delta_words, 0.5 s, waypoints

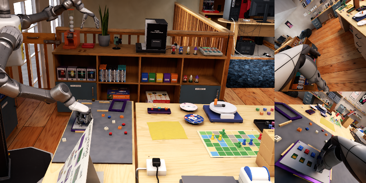R -270 774 1407, 2 100 5, 100 -2 -3, 3, tips 18 37 122, 19 64 123, 7 49 68, -11 46 61. L -348 365 2176, 0 100 0, -93 0 -37, 104, tips 9 10 133, 25 -112 135, 6 -113 135, -11 -113 131. Base. Camera 804, 1 37 93, 100 -4 0

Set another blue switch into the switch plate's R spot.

R down 1 tipaway 0 open 7t499496500i499505500m500500500r500500501 L right 0 B500500500
